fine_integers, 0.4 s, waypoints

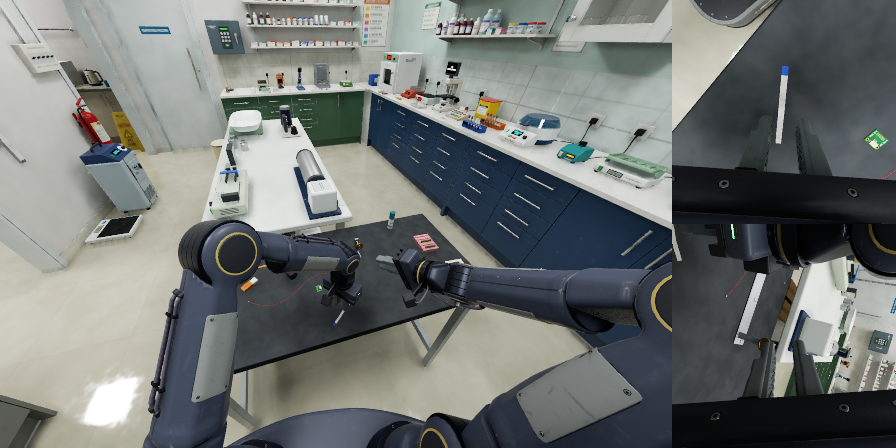R 468 -182 1042, 71 54 -46, 23 44 87, 16. L 446 -64 878, 0 0 -100, 64 77 0, 22. Base. Camera 58 -9 1540, 77 -7 -64, -9 -100 0
46841,-18209,104240,7999,21484,11752,1570,44591,-6387,87826,10737,29496,42,2228,0,0,0

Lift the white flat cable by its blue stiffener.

46830,-18193,104245,8001,21489,11755,1569,44430,-6649,83338,10738,29500,44,2228,-8,2,-3
